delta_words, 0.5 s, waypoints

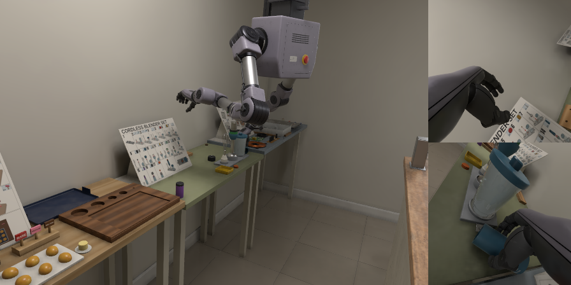R 221 579 2093, -3 100 4, -85 0 -52, 51, tips 15 14 124, 23 80 125, 5 81 125, -11 40 66, -27 38 59. L -131 248 1652, -41 74 53, 29 66 -70, 40, tips 15 -19 124, 23 -74 125, 5 -75 125, -13 -75 122, -34 -75 109. Base. Camera 1393, 1 26 97, 100 -6 0

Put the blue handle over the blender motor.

R down 1 away 1 tipaway 0 close 21t503532492i499485498m500485497r500500498l500500498 L right 0 close 1t500500500i500500500m500501500r500500500l500500500
